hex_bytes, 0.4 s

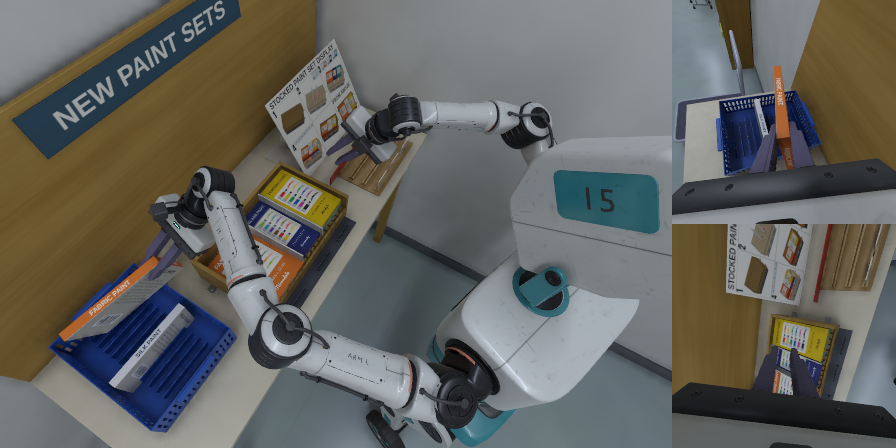R 39 729 650, -50 82 29, 71 57 -41, 22. L -354 740 324, -61 71 -35, -69 -28 66, 20. Base. Camera 1057, 5 85 52, 100 -5 0

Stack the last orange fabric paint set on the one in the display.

800800800800800800D40800800800800800800E2348F800806
